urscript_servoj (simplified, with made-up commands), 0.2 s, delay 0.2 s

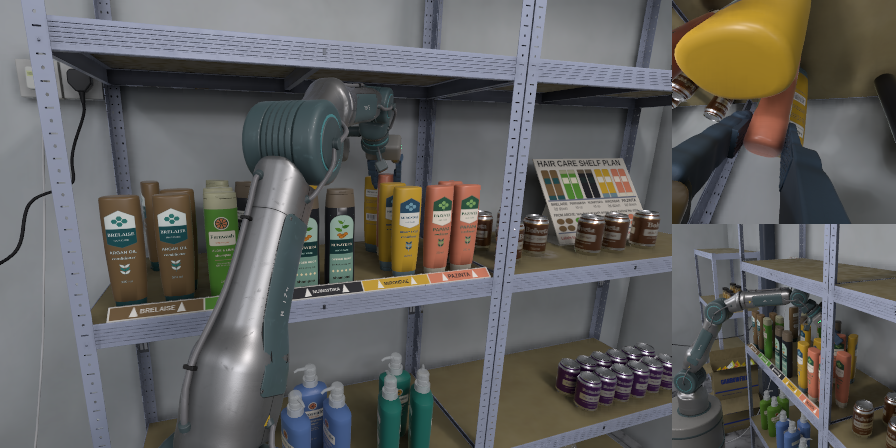R joints 37 22 61 7 54 -10, 623 -424 1225, 59 -33 -74, 49 87 0, 39. Torso joints 43. Base. Camera -298 -29 1333, 93 -28 -22, -29 -96 1
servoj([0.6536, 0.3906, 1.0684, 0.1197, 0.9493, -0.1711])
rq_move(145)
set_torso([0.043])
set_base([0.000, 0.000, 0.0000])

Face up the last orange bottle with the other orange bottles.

servoj([0.6621, 0.4541, 0.9679, -0.0800, 0.9755, 0.1149])
rq_move(173)
set_base([0.000, 0.000, -0.0001])
